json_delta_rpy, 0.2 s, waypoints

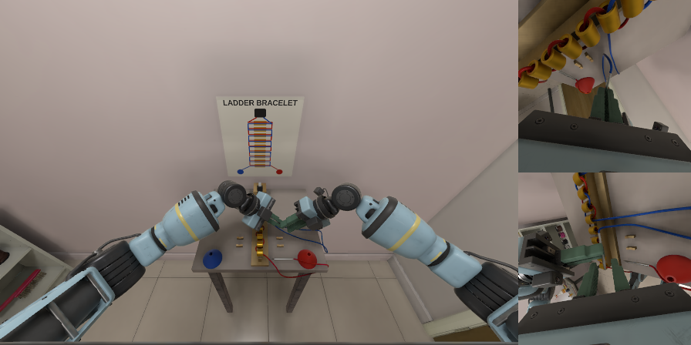R 458 -93 119, 1 70 -71, 0 -71 -70, 24. L 480 -67 105, -1 -71 -71, 71 -50 50, 3. Base. Head 0 40. Camera 138 0 620, 77 0 -64, 0 -100 0

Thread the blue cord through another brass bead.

{"right": {"position": {"x": -0.2, "y": 0.0, "z": -0.1}, "grip": 0.24}, "left": {"position": {"x": 0.3, "y": 0.2, "z": 0.3}, "grip": 0.00}}
